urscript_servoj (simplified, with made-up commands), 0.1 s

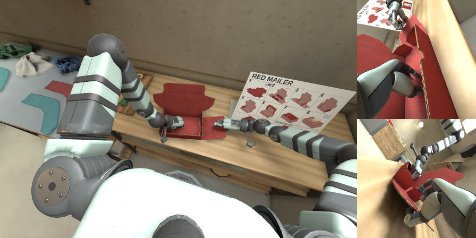R joints 84 42 45 87 -15 -40 -122, 449 -95 826, 7 50 -87, -12 87 49, 29, tips 13 11 91, 13 68 91, 5 37 62, -8 34 56. L joints 108 15 9 122 -21 33 -76, 397 114 795, 9 7 -99, -62 78 0, 13, tips 13 -21 104, 13 -57 105, 6 -36 62, -8 -34 55. Torso joints 750. Base. Head 17 62. Camera 112 18 1465, 45 14 -88, 30 -95 0
right: servoj([1.4734, 0.7396, 0.7900, 1.5197, -0.2703, -0.6904, -2.1221])
right: rq_move(162)
right: set_thumb([0.013, 0.011, 0.091])
right: set_index([0.013, 0.068, 0.091])
right: set_middle([0.005, 0.037, 0.062])
right: set_ring([-0.008, 0.034, 0.056])
left: servoj([1.8912, 0.2607, 0.1585, 2.1214, -0.3693, 0.5795, -1.3244])
left: rq_move(214)
left: set_thumb([0.013, -0.021, 0.104])
left: set_index([0.013, -0.057, 0.105])
left: set_middle([0.006, -0.036, 0.062])
left: set_ring([-0.008, -0.034, 0.055])
set_torso([0.750])
set_base([0.000, 0.000, 0.0000])
set_head([0.3054, 1.0795])

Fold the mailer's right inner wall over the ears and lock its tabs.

right: servoj([1.5181, 0.7666, 0.8303, 1.6018, -0.2278, -0.6620, -2.1086])
left: servoj([1.8689, 0.2600, 0.1571, 2.1023, -0.3715, 0.5755, -1.3294])
left: rq_move(191)
left: set_thumb([0.015, -0.020, 0.105])
left: set_index([0.012, -0.069, 0.107])
set_torso([0.747])
set_base([0.000, 0.000, -0.0001])
